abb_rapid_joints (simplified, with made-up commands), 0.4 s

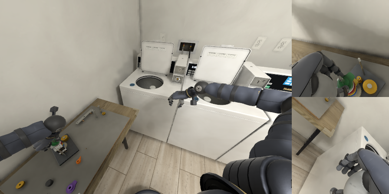R joints 102 80 -119 100 104 -36 -35, 518 -398 1014, 11 -7 -99, 73 68 3, 39, tips 15 19 125, 21 74 126, 4 74 125, -12 74 122, -28 76 110. L joints 77 50 -98 98 48 -101 153, 546 365 967, 25 5 -97, 12 -99 -2, 10, tips 16 -30 124, 15 -65 126, 7 -45 63, -10 -42 57, -22 -41 52. Torso joints 789. Base. Camera 129 -30 1510, 71 -27 -65, -35 -94 0
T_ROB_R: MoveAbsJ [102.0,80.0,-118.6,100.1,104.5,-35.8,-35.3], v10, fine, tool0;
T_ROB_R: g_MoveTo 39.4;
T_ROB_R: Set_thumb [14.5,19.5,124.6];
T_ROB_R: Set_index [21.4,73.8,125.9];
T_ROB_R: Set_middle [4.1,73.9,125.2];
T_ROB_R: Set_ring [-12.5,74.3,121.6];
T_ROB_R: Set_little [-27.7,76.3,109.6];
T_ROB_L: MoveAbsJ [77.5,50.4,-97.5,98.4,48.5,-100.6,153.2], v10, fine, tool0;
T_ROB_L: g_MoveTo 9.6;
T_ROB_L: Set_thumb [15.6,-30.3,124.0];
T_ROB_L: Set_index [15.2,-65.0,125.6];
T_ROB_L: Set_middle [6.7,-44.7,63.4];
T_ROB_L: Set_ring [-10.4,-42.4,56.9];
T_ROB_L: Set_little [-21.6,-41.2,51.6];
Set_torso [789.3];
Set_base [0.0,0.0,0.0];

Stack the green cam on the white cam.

T_ROB_R: g_MoveTo 39.5;
T_ROB_R: Set_thumb [14.7,19.5,124.9];
T_ROB_R: Set_index [21.4,74.5,125.9];
T_ROB_R: Set_middle [4.2,74.0,125.1];
T_ROB_R: Set_ring [-12.4,74.1,121.6];
T_ROB_R: Set_little [-27.7,76.5,109.5];
T_ROB_L: MoveAbsJ [77.5,50.4,-97.5,98.5,48.5,-100.7,153.2], v10, fine, tool0;
T_ROB_L: g_MoveTo 14.9;
T_ROB_L: Set_thumb [15.5,-24.9,124.2];
T_ROB_L: Set_index [15.4,-69.0,125.3];
T_ROB_L: Set_middle [6.7,-41.5,71.3];
T_ROB_L: Set_ring [-10.4,-40.2,64.6];
T_ROB_L: Set_little [-21.7,-40.2,56.0];
